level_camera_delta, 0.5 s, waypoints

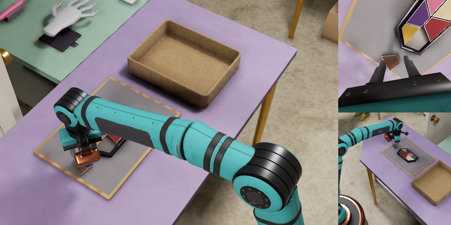R -237 1248 824, 0 100 0, 94 0 34, 49. Camera 1301, 1 79 62, 100 -1 0

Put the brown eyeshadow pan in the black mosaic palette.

R493503484500484501500
